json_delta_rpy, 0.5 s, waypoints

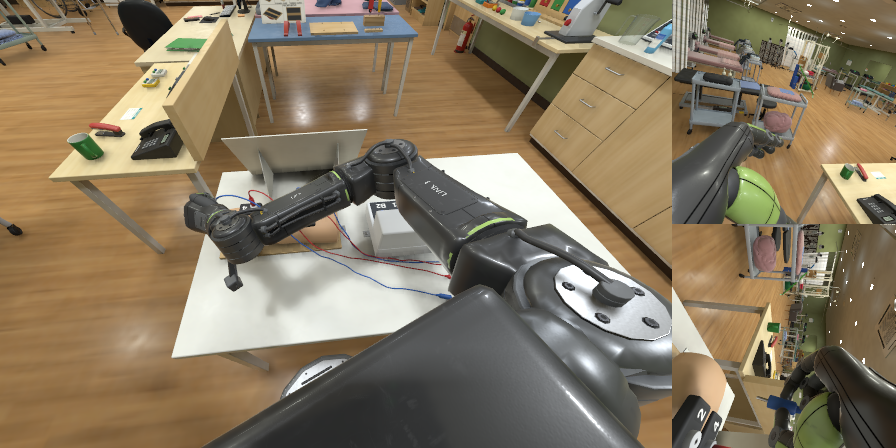R 538 52 217, 76 -31 -57, 45 88 13, 2, tips 17 34 106, 19 56 108, 6 45 63, -10 43 56, -22 42 51. L 422 410 587, 82 -18 -54, -31 -94 -16, 96, tips 15 12 123, 21 -106 124, 4 -106 125, -13 -107 122, -28 -104 102. Base. Head -27 53. Camera 88 -31 649, 53 -27 -80, -45 -89 0

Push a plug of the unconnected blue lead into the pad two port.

{"right": {"position": {"x": 41.7, "y": -14.6, "z": -8.4}, "rotation": {"roll": -10.9, "pitch": -4.0, "yaw": 5.4}, "grip": 0.01, "thumb": {"thumb_x": 1.7, "thumb_y": 12.9, "thumb_z": -6.5}, "index": {"index_x": 2.0, "index_y": -13.0, "index_z": -7.5}, "middle": {"middle_x": 0.0, "middle_y": 0.0, "middle_z": 0.3}, "ring": {"ring_x": -0.4, "ring_y": -0.7, "ring_z": 0.4}, "little": {"little_x": 0.8, "little_y": -1.0, "little_z": 1.2}}, "left": {"position": {"x": -0.3, "y": 0.4, "z": 0.0}, "rotation": {"roll": 0.1, "pitch": -0.1, "yaw": 0.0}}, "base": {"forward": 0.2, "left": 0.5, "turn_left": 0.0}}
